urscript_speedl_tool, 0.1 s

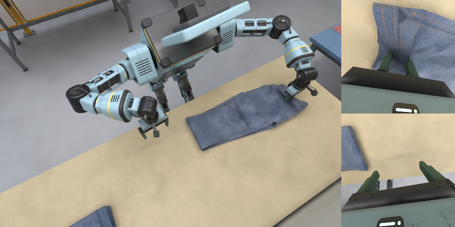R -98 884 440, 6 100 3, -86 6 -51, 110. L 677 1039 717, 1 100 -1, -86 0 -51, 33. Base. Camera 1058, -3 86 51, 100 3 0

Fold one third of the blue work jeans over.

speedl(in_tool([0.000, 0.000, 0.000, 0.00, 0.00, 0.00]), a=5) # right
rq_move(0) # right
speedl(in_tool([0.000, 0.013, -0.002, 0.00, 0.05, 0.00]), a=5) # left
rq_move(194) # left
set_base([0.000, 0.000, 0.00])
